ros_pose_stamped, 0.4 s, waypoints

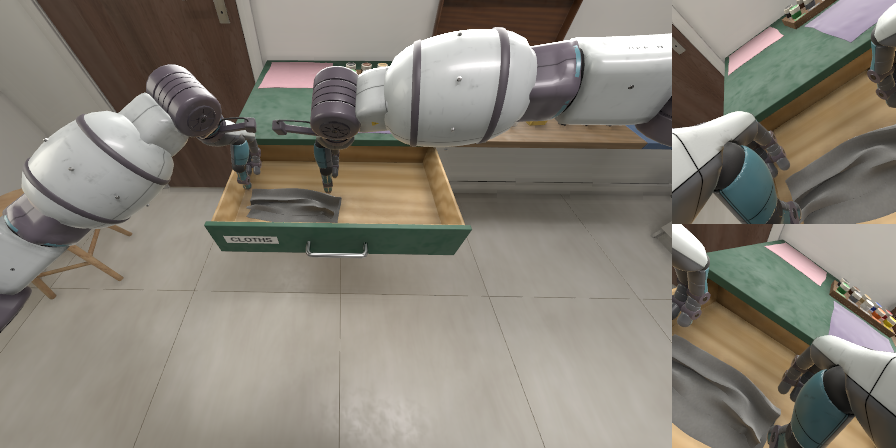R 738 29 794, -11 0 -99, 99 0 -11, 44, tips 21 26 153, 30 91 155, 6 90 154. L 748 234 791, -12 0 -99, -99 0 12, 45, tips 21 -25 153, 30 -90 154, 6 -90 155. Base. Camera 253 1 1224, 62 1 -79, 2 -100 0
right_pose: {position: {x: 0.7379, y: 0.0287, z: 0.7937}, orientation: {x: -0.707, y: -0.705, z: 0.038, w: 0.041}}
right_gripper: {position: 0.0444}
right_thumb: {thumb_x: 0.0213, thumb_y: 0.0257, thumb_z: 0.1531}
right_index: {index_x: 0.0300, index_y: 0.0907, index_z: 0.1547}
right_middle: {middle_x: 0.0060, middle_y: 0.0904, middle_z: 0.1545}
left_pose: {position: {x: 0.7477, y: 0.2339, z: 0.7912}, orientation: {x: 0.706, y: -0.706, z: -0.040, w: 0.041}}
left_gripper: {position: 0.0446}
left_thumb: {thumb_x: 0.0214, thumb_y: -0.0253, thumb_z: 0.1530}
left_index: {index_x: 0.0300, index_y: -0.0902, index_z: 0.1544}
left_middle: {middle_x: 0.0059, middle_y: -0.0905, middle_z: 0.1547}
base: {forward: 0.0000, left: 0.0000, turn_left: 0.000}

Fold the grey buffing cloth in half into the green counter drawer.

right_pose: {position: {x: 0.7411, y: 0.0318, z: 0.7723}, orientation: {x: -0.708, y: -0.706, z: 0.021, w: 0.024}}
right_gripper: {position: 0.0340}
right_thumb: {thumb_x: 0.0213, thumb_y: 0.0307, thumb_z: 0.1531}
right_index: {index_x: 0.0300, index_y: 0.0851, index_z: 0.1547}
right_middle: {middle_x: 0.0060, middle_y: 0.0859, middle_z: 0.1545}
left_pose: {position: {x: 0.7519, y: 0.2354, z: 0.7709}, orientation: {x: 0.707, y: -0.707, z: -0.022, w: 0.023}}
left_gripper: {position: 0.0354}
left_thumb: {thumb_x: 0.0215, thumb_y: -0.0284, thumb_z: 0.1530}
left_index: {index_x: 0.0300, index_y: -0.0867, index_z: 0.1544}
left_middle: {middle_x: 0.0059, middle_y: -0.0860, middle_z: 0.1547}
base: {forward: 0.0008, left: 0.0000, turn_left: 0.000}
